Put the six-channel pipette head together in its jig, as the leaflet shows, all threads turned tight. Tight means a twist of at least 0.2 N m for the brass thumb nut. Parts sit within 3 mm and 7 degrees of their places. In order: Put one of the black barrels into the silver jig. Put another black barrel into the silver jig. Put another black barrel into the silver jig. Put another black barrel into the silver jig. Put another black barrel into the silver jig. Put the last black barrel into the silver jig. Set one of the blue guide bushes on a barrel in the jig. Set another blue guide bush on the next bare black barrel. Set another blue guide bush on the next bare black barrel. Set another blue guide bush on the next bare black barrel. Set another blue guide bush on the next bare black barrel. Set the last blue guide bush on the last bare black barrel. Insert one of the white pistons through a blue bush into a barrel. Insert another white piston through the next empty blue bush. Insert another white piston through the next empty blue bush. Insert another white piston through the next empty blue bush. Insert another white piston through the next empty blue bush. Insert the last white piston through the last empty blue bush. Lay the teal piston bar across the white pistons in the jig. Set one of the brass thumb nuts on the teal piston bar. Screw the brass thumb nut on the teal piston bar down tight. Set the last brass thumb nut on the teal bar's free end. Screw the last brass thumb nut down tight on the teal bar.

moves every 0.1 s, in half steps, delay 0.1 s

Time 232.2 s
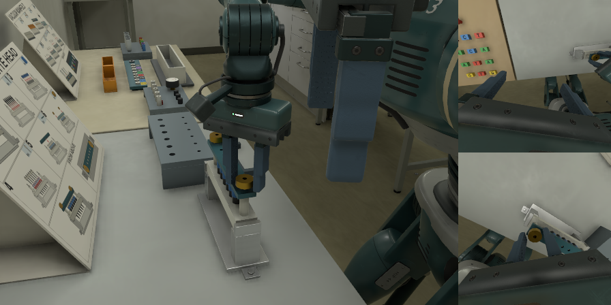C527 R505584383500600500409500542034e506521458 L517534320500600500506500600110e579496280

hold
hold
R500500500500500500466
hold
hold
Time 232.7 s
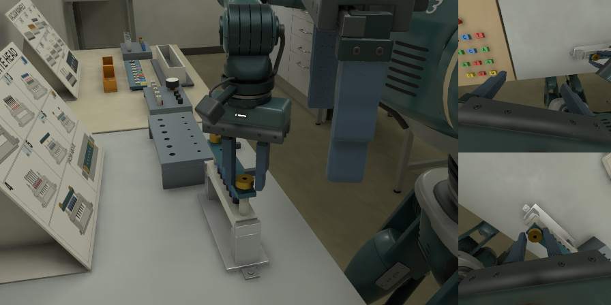C527 R505584383500600500405500532033e505522458 L517534320500600500506500600110e579496280

hold
R502500499500508500500
R502500499500544500500
R502500499500582500500
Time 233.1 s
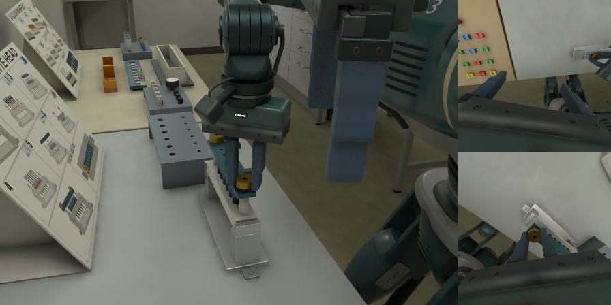C527 R505584383500600500406500534024e505522458 L517534320500600500506500600110e579496280

R502500499500602500500e503482498
R500500500500606500500
R500500500500608500500
R500500500500608500500
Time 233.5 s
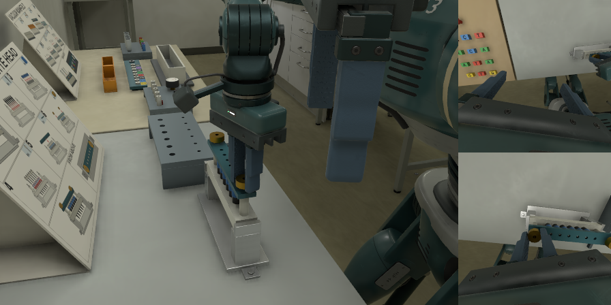C527 R505584383500600500449500586024e506519457 L517534320500600500506500600110e579496280

R500500500500608500500
R500500500500606500500
R500500500500606500500e505480497
R500500500500606500500
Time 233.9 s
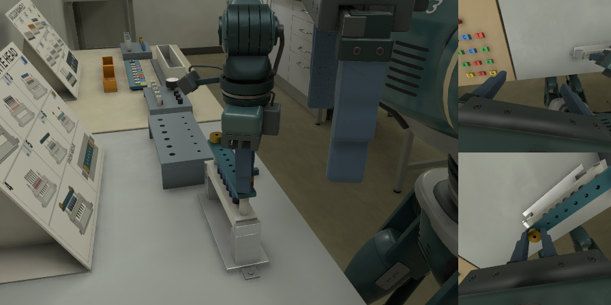C527 R505584383500600500525500597024e507516457 L517534320500600500506500600110e579496280

R500500500500608500500
R500500500500606500500
R500500500500606500500
R500500500500606500500e509474492
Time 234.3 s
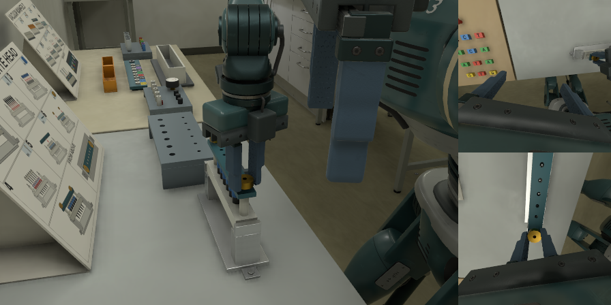C527 R505584383500600500587500550024e508512456 L517534320500600500506500600110e579496280

R500500500500608500500
R500500500500608500500
R500498500500606500500
R502498499500606500500
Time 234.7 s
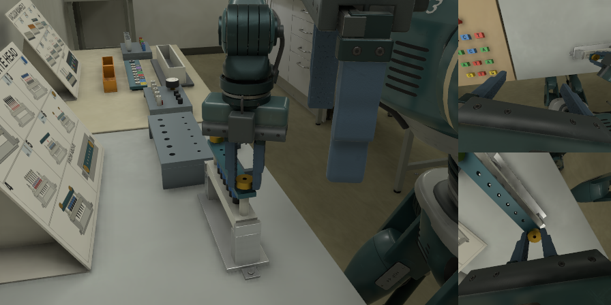C527 R505584383500600500596500473024e510507455 L517534320500600500506500600110e579496280

R502498499500606500500
R502498499500606500500
R502498499500606500500e516468485
R502498499500606500500
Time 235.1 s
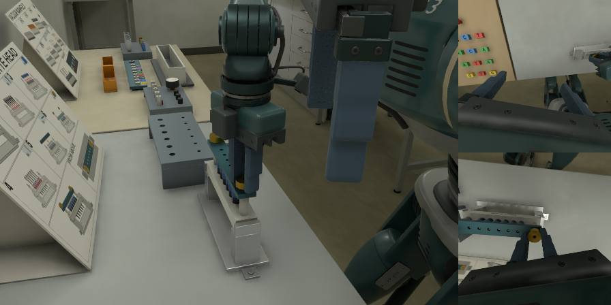C527 R505584383500600500549500413024e512502453 L517534320500600500506500600110e579496280

R502498499500606500500
R502498499500606500500
R501498497500608500500
R501498497499606498500
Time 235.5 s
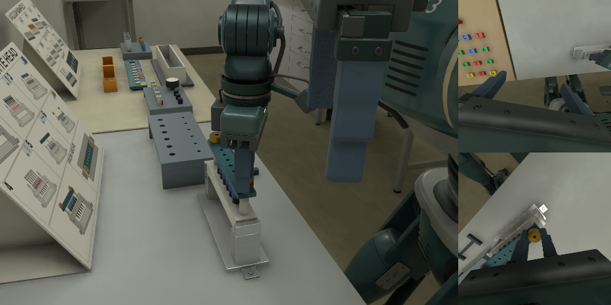C527 R505584383500600500472500404024e516496449 L517534320500600500506500600110e579496280

R501498497499606498500
R501498497500608500500
R501498497500606500500
R501498497500598500500
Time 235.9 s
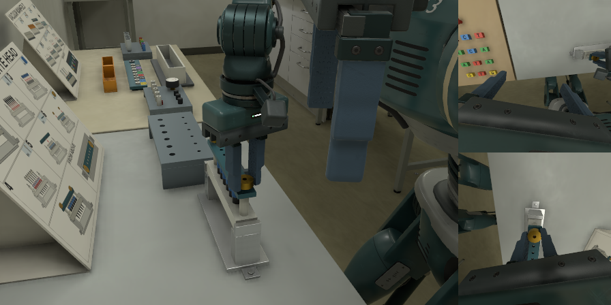C527 R505585383500600500412500453024e521490445 L517534320500600500506500600110e579496280

R501498497500562500500
R501496497500524500500
hold
hold
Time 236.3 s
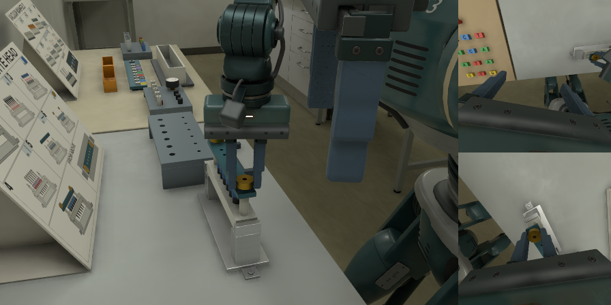C527 R505585383500600500400500498024e524486441 L517534320500600500506500600110e579496280

R500496496500498500510
hold
hold
R501502502
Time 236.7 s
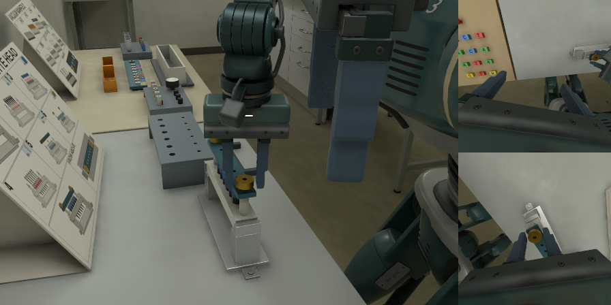C527 R505584382500600500400500498034e524486441 L517534320500600500506500600110e579496280

R501502502500492500500
R500500500500454500500
R500500500500412500500
R500500500500392500500
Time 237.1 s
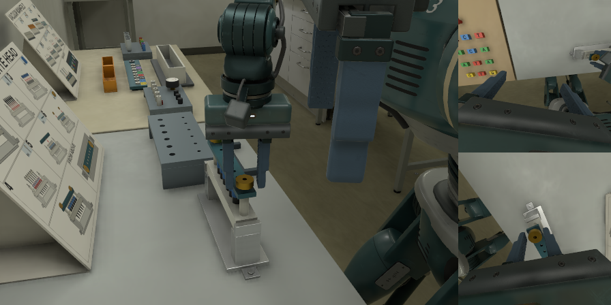C527 R505584382500600500401500484034e523487442 L517534320499600500506500600110e579496280

R499500503500388500500
R500500500500386500500
R500502500500388500500
R500502500500390500500
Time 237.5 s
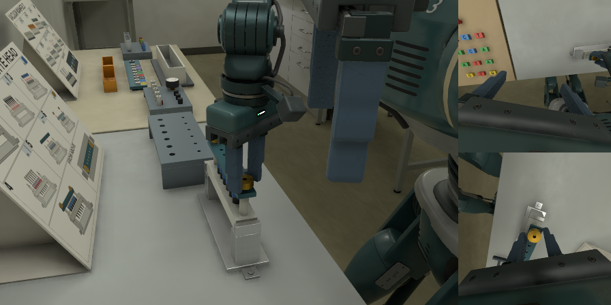C527 R505584383500600500445500417034e517494448 L517534320499600500506500600110e579496280

R501500502500388500500
R501500502500388500500
R500500500500388500500e487524513
R500500500500388500500
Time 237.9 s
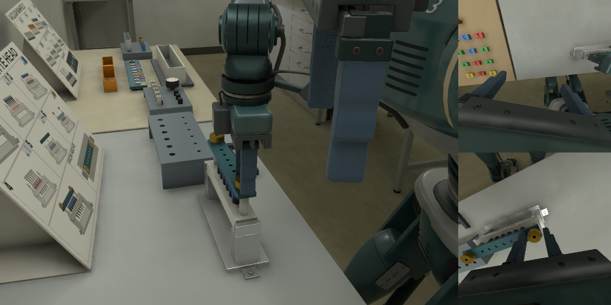C527 R505584383500600500524500403034e513501452 L517534320499600500506500600110e579496280

R500500500500388500500
R500502500500388500500
R500502500500388500500
R500500500500388500500
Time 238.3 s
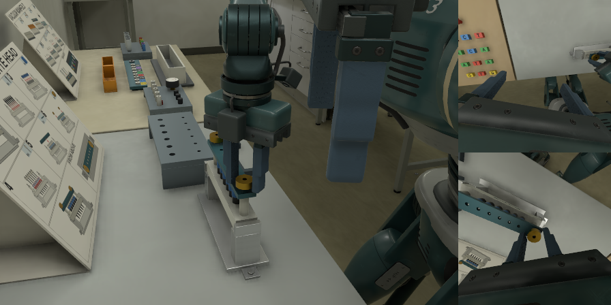C527 R505584383500600500588500453034e510506454 L517534320500600500506500600110e579496280

R500500500500388500500e493518507
R500500500500386500500
R500500500500388500500
R500502500500388500500
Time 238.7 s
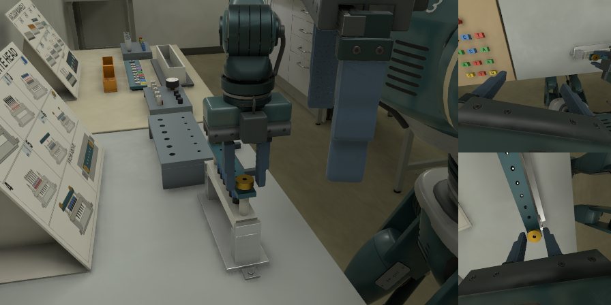C527 R505584382500600500594500533034e508511456 L517534320500600500506500600110e579496280

R500500500500388500500
R500500500500388500500
R500500500499386498500
R500500500500386500500e498512504
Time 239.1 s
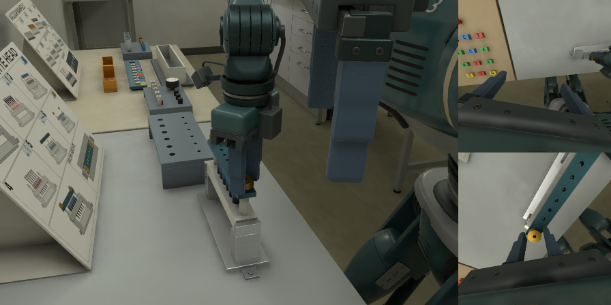C527 R505584382500600500539500592034e507516457 L517534320500600500506500600110e579496280

R500500500500388500500
R500500500500388500500
R500500500500396500500
R500500500500434500500
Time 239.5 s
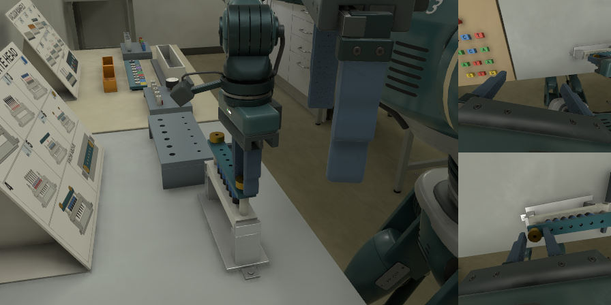C527 R505584383500600500457500590034e506519457 L517534320499600500506500600110e579496280

hold
hold
hold
R500500500500500500466
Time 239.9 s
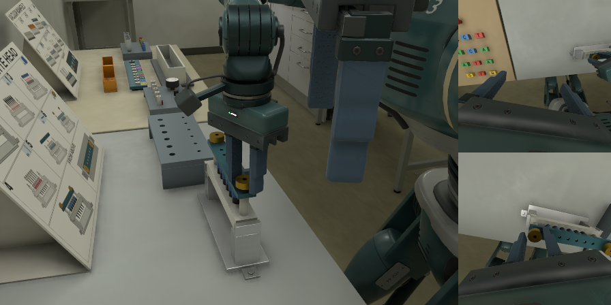C527 R505584383500600500433500574034e506521458 L517534320500600500506500600110e579496280

hold
hold
hold
R500500500500526500500
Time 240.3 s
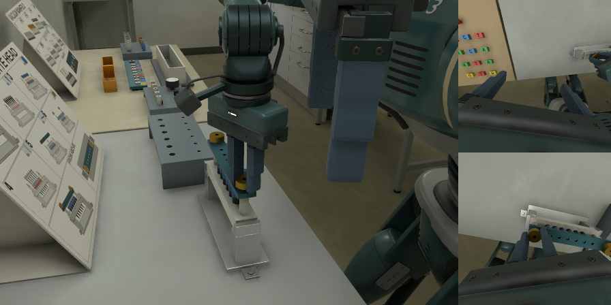C527 R505584383500600500433500574024e506521458 L517534320500600500506500600110e579496280

R500500500500570500500
R500500500500600500500e503482498
R500500500500610500500
R500500500500612500500
